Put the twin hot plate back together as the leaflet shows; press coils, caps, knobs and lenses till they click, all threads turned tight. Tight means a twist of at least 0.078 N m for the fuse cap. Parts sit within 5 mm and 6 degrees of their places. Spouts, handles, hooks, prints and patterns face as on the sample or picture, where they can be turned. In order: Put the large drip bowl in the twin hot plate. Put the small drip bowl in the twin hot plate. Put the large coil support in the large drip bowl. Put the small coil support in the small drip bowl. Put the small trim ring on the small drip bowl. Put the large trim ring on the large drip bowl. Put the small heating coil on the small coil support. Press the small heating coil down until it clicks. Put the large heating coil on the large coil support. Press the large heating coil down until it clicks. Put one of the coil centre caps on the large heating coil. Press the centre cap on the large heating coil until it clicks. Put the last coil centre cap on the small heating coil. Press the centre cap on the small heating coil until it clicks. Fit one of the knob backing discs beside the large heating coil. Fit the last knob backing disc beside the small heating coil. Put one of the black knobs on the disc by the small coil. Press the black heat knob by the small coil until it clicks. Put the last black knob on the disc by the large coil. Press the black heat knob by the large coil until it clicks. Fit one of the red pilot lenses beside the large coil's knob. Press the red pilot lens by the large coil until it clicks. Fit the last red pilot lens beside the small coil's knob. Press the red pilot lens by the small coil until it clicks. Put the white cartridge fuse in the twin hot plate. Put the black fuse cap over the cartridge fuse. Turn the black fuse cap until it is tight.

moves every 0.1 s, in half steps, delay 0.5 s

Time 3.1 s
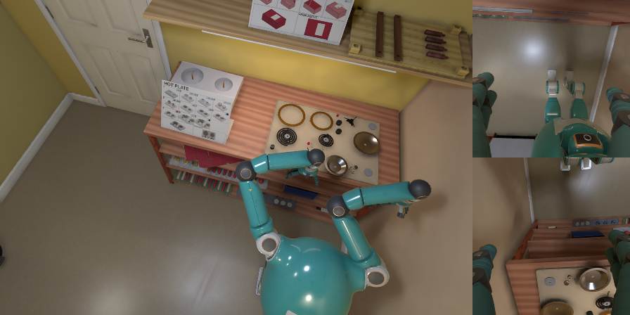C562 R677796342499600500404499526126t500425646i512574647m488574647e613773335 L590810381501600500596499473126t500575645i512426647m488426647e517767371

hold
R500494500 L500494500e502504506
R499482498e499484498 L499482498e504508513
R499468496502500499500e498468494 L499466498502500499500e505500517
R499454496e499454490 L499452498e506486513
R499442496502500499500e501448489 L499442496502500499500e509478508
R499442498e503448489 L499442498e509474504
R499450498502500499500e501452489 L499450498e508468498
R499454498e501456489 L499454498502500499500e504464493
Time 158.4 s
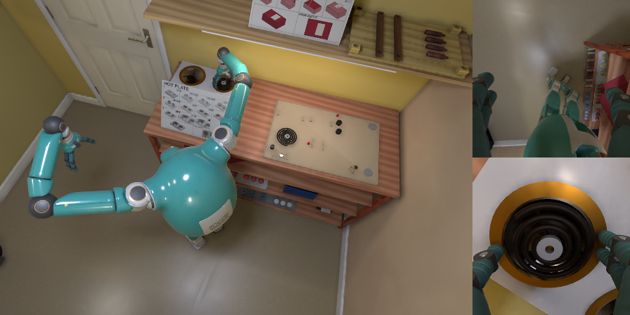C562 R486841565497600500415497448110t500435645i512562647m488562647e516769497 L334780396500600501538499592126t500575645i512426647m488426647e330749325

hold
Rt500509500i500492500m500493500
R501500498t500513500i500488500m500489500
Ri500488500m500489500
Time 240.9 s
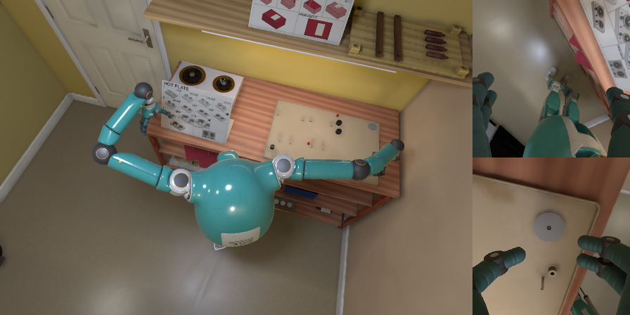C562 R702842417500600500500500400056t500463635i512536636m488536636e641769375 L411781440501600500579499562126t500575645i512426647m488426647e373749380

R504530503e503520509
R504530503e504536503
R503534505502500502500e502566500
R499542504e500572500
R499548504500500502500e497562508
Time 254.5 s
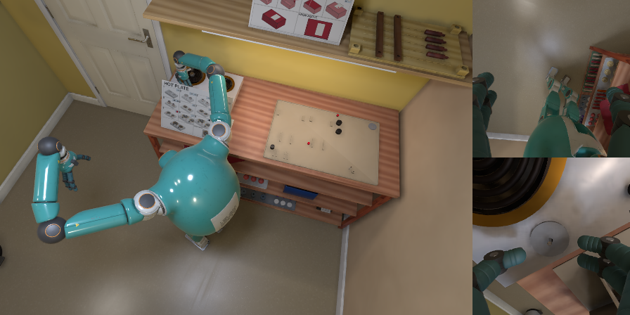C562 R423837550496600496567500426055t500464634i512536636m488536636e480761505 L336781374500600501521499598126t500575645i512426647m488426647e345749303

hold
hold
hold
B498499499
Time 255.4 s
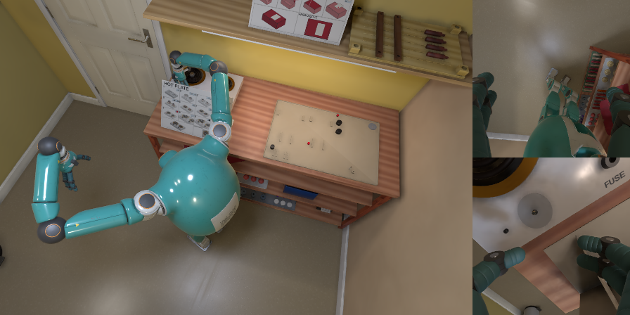C562 R421831541497600496567499426056t500463635i512536636m488536636e484755504 L336781374500600501521499598126t500575645i512426647m488426647e345749304

B447472478
B444470477
B443470477
B444470478
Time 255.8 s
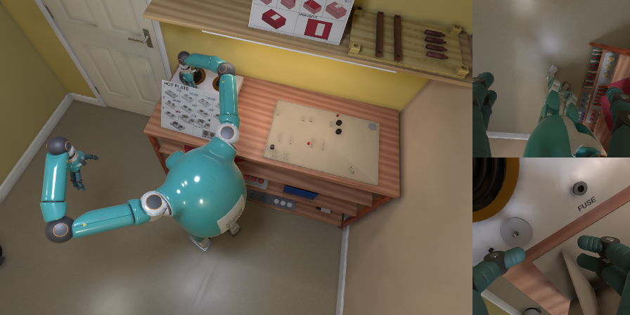C562 R437831540497600496565499424056t500463635i512536636m488536636e495755501 L346781375501600501523499597126t500575645i512426647m488426647e353749304

B447472479
B453475481
B461479484
B470483488
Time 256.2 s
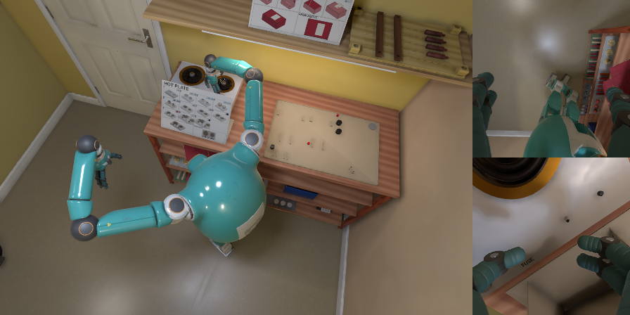C562 R474831535497600497560499420056t500463635i512536636m488536636e528755493 L373781376500600501530499595126t500575645i512426647m488426647e373749306

B479488492
B490494496
B496497498
B494495497
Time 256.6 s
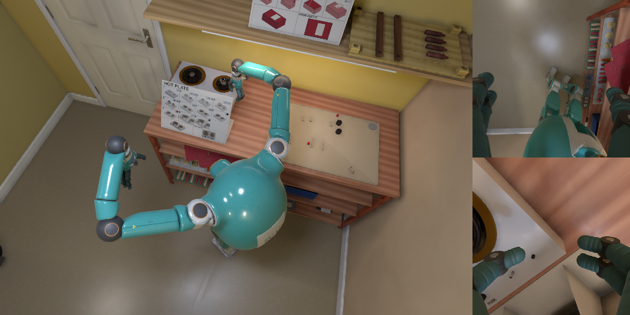C562 R509831528496600497555500417056t500463635i512536636m488536636e561755483 L398781376500600501536499593126t500575645i512426647m488426647e394749305

B486489493
B478482490
B471476488
B466472486
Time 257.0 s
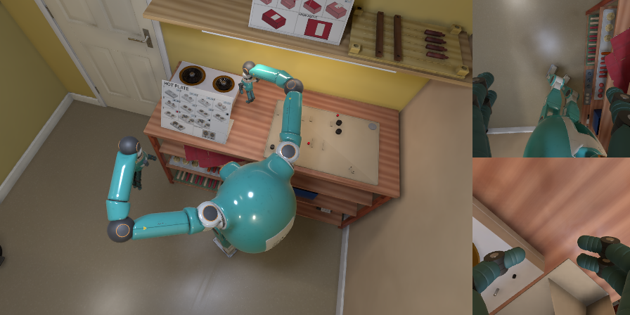C562 R521831526496600497553500415056t500463635i512536636m488536636e575755478 L407781376500600501538499593126t500575645i512426647m488426647e403749305

B462469483
B460467482
B458466481
B457465481
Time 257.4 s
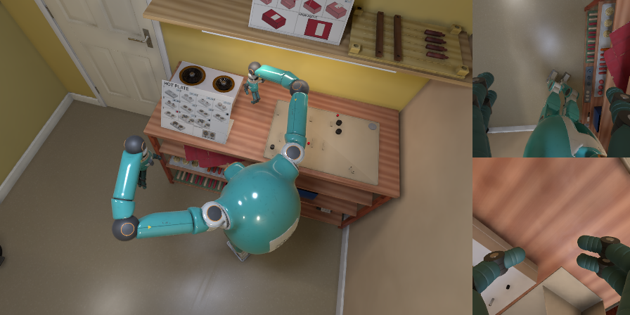C562 R532831524496600497552499414056t500463635i512536636m488536636e584755475 L415781377501600501540499592126t500575645i512426647m488426647e409749306

R501500498 B458465481
B460467482
B463470484
B466473486
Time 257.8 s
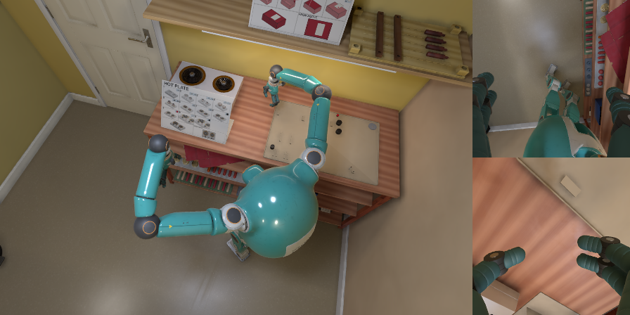C562 R562831520496600497547499412056t500463635i512536636m488536636e610755468 L437781378501600500544499590126t500575645i512426647m488426647e427749308

B471477488
B477481490
B484486492
B491492495
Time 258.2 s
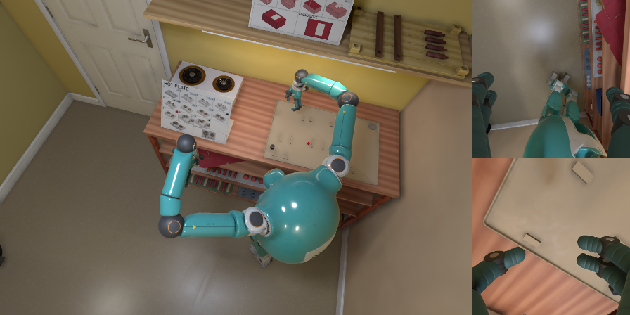C562 R594831513496600497542499409056t500463635i512536636m488536636e639755459 L462781379500600501549499587126t500575645i512426647m488426647e447749309

hold
hold
hold
hold
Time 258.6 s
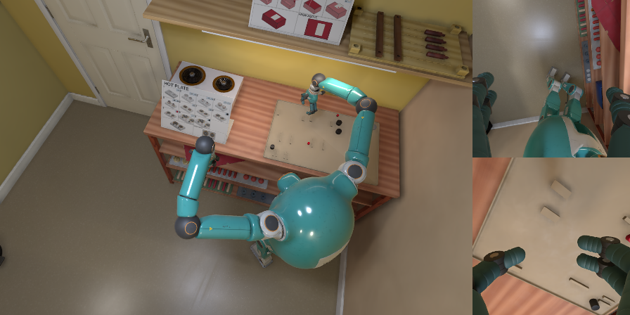C562 R614831507495600498539500408056t500463635i512536636m488536636e659755451 L478781377500600501552499585126t500575645i512426647m488426647e462749308

hold
hold
hold
hold
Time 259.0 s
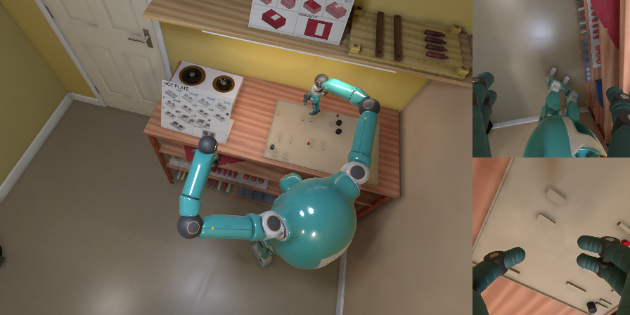C562 R616831506496600498538499408056t500463635i512536636m488536636e663755449 L479781378501600501553499585126t500575645i512426647m488426647e465749309

R521500496
R549498491500502500500
R575498490
R593500491500502500500
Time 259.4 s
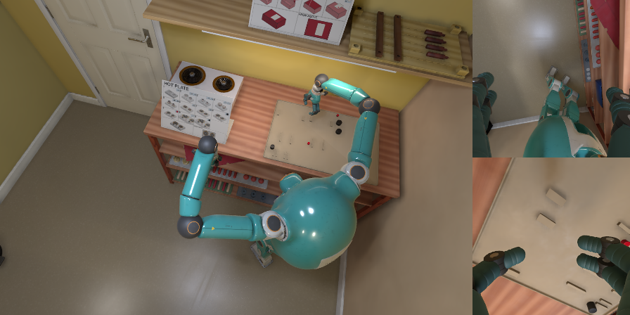C562 R617831506496600498538499408056t500463635i512536636m488536636e663755449 L479781378500600501553499585126t500575645i512426647m488426647e464749309

R610502489
R622502489499504497500
R624500488499506497500
R624500488
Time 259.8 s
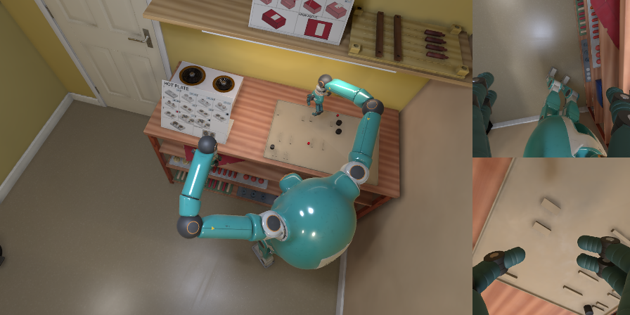C562 R623831505496600498538500407056t500463635i512536636m488536636e667754448 L479781378501600501553499585126t500575645i512426647m488426647e464749309

R624500488501504498500
R624500488501506498500
R624500488501506498500
R624500488500504496500
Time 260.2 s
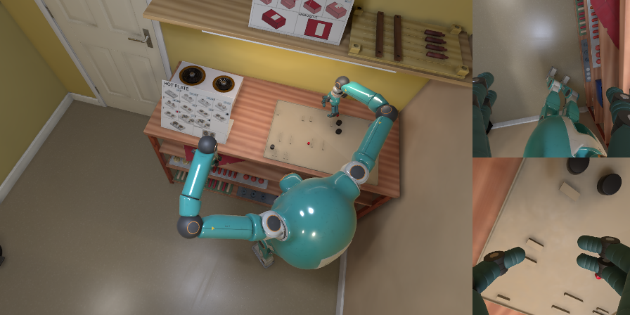C562 R648831503497600498535499406056t500463635i512536636m488536636e682755441 L479781378501600501553499585126t500575645i512426647m488426647e464749309

R624500488500504496500
R624500488499504497500
R624500488501504498500
R622504489501504498500
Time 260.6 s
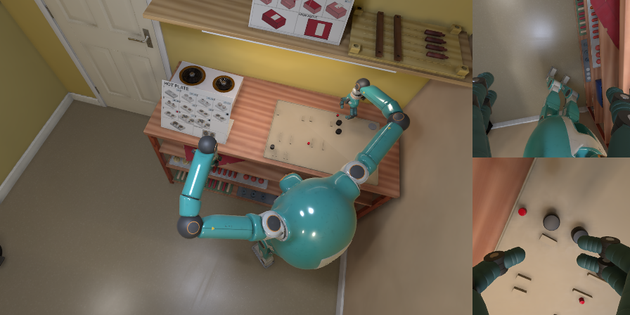C562 R675831501497600499532500405056t500463635i512536636m488536636e694757432 L479781378501600501553499585126t500575645i512426647m488426647e464749309

R613520491
R598540494501502498500
R569554496
R542560499
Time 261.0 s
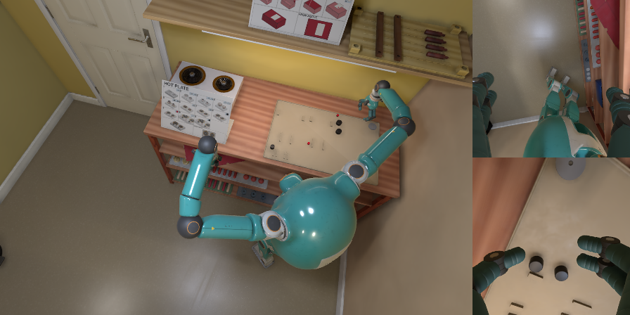C562 R702831499499600499529500404056t500463635i512536636m488536636e700759426 L479781378501600501553499585126t500575645i512426647m488426647e464749309

R522552499
R507540500501500498500
R500522500
hold
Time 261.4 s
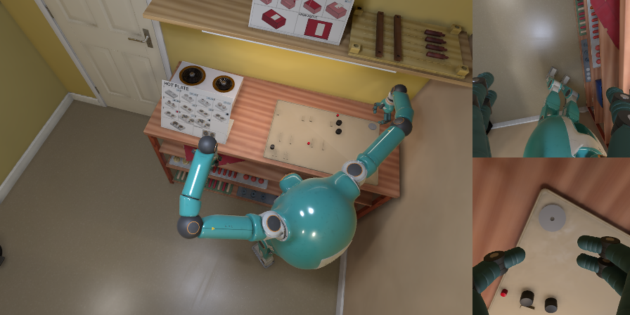C562 R725837498499600500527500404056t500463635i512536636m488536636e700763428 L479781378501600501553499585126t500575645i512426647m488426647e464749309

hold
hold
hold
hold
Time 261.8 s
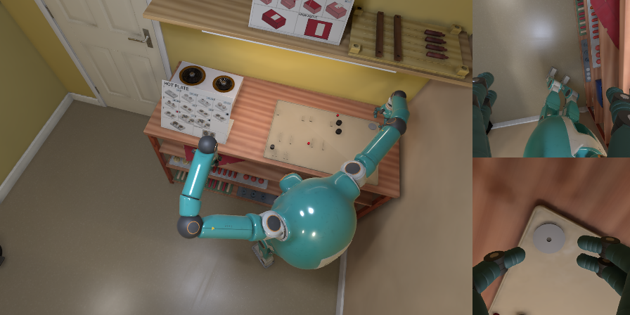C562 R729848497499600500527500404056t500463635i512536636m488536636e698769432 L479781378501600501553499585126t500575645i512426647m488426647e464749309

R497498501
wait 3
R496516500500492500500t500502499i500499500m500499500
R491532499500484500500t500505498i500496499m500496499
R488544500499482502500t500502499i500499500m500499500
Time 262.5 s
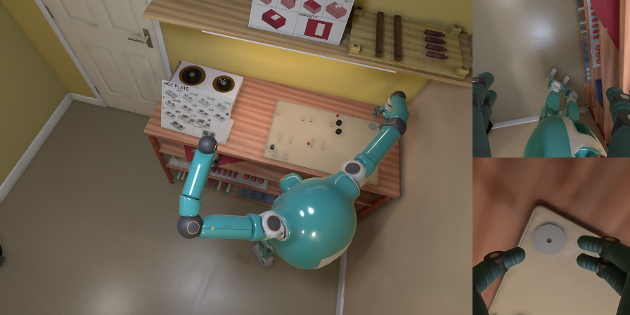C562 R729848497500600500527500404056t500463635i512536636m488536636e698769432 L479781378501600501553499585126t500575645i512426647m488426647e464749309

R491546499499486502500t500504499i500497499m500497499
R495540501500490500500t500507498i500495499m500495499
R497528501500494500500t500508498i500494499m500494499
R497518501i500495498m500495498
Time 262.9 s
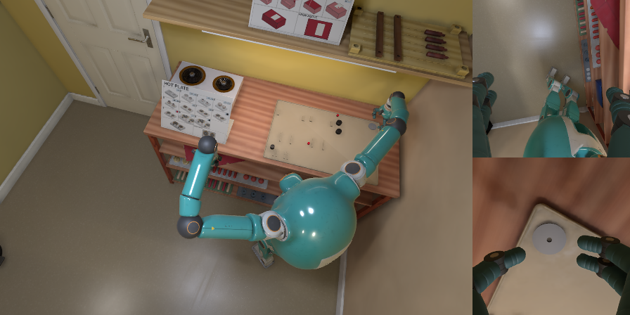C562 R728850497500600500531500405055t500464635i512536636m488536636e698769432 L479781378501600501553499585126t500575645i512426647m488426647e464749309

R500512500t500493500i500504499m500504499
Rt500490501m500505499
Rt500488502
Rt500490503
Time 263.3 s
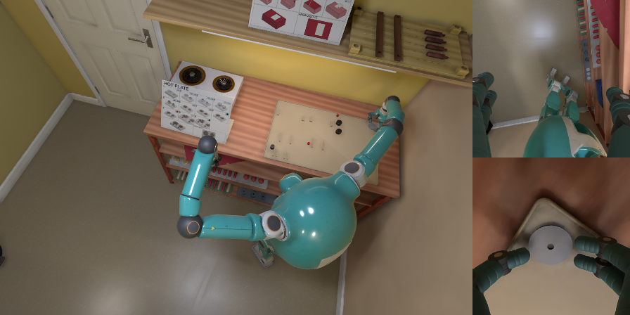C562 R726859497499600500539500408045t500470633i512531634m488531635e697773434 L479781378501600501553499585126t500575645i512426647m488426647e464749309

Rt500491503
Rt500504499i500496498m500496498
R496504502t500506498
R496506502i500496498m500496498
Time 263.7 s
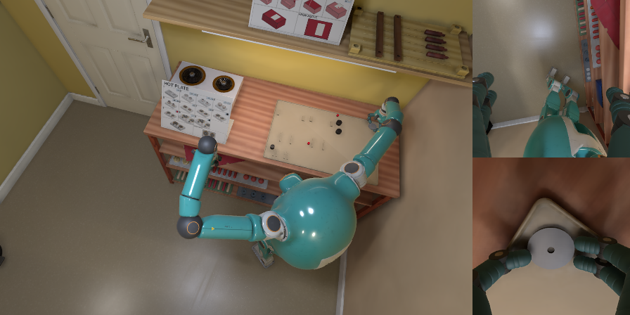C562 R726861497499600500540501408047t500469630i512533633m488533633e696775435 L479781378501600501553499585126t500575645i512426647m488426647e464749309

Ri500497499m500497499
R501504498i500494499m500494499
Rt500496502i500499500
Rm500495500
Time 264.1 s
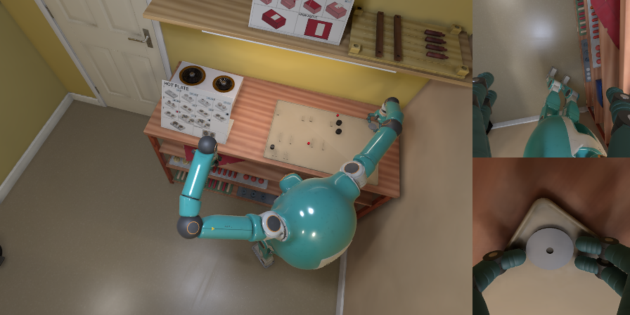C562 R726861497499600500540501408050t500465631i512532632m488532632e697775435 L479781378501600501553499585126t500575645i512426647m488426647e464749309

R500506500t500503500i500499499m500500499
Rt500506498i500497498m500499499
Rt500508498i500496499m500498499
Rt500508498i500495499m500496499
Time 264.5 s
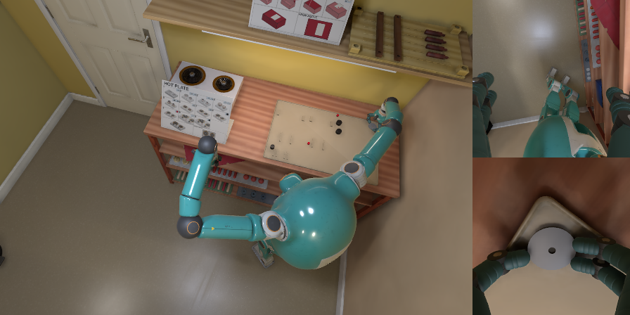C562 R726861497499600500540501408042t500469629i512529631m488527631e696775435 L479781378501600501553499585126t500575645i512426647m488426647e464749309

Ri500494498
hold
Rm500495498
hold
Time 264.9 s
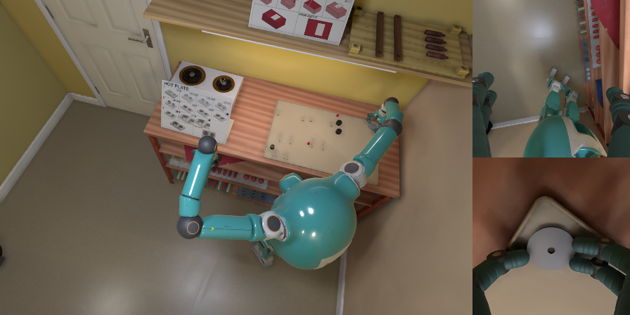C562 R726861497499600501540501408042t500469629i512529631m488527631e697775435 L479781378501600501553499585126t500575645i512426647m488426647e464749309

hold
R501486498
R498462499e500474496
R490434501
R475418499
R453414501500502500500
R429418503499504502500
R407434505
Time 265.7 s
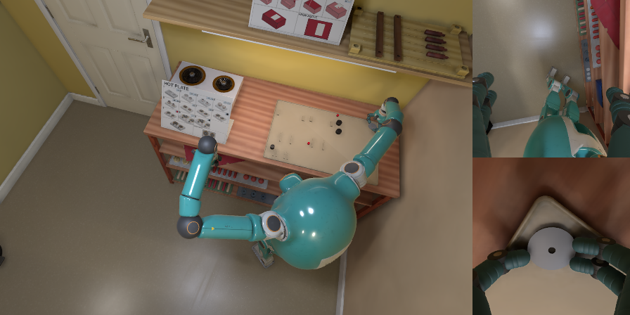C562 R726860497499600500540501408042t500469630i512529631m488527631e697774434 L479781378501600500553499585126t500575645i512426647m488426647e464749309

R395452506498502499500
R387474509498504499500
R380490507499506502500
R379498506499504502500
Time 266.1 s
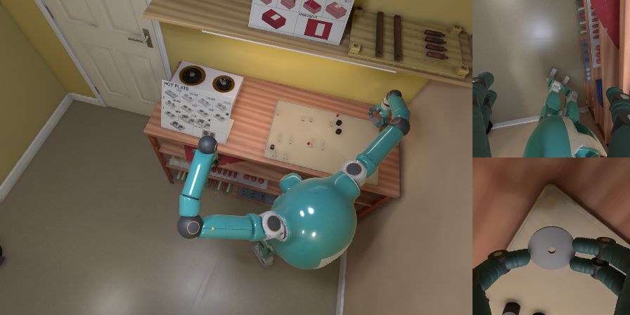C562 R720844498499600500540501408042t500469630i512529631m488527631e700764429 L479781378500600501553499585126t500575645i512426647m488426647e465749308

R381500506500504500500
R381502506500506500500
R380502507499506502500e460486537
R380500507499506502500
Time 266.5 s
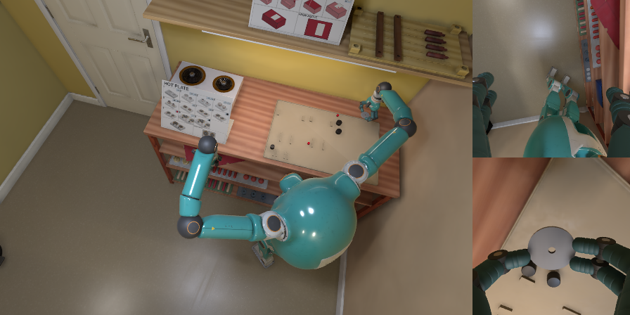C562 R699832499500600500538500407042t500469630i512529631m488527631e701759425 L479781378500600501553499585126t500575645i512426647m488426647e465749309

R380498507500506500500
R381502506500506500500
R380502507
R380500507499504502500
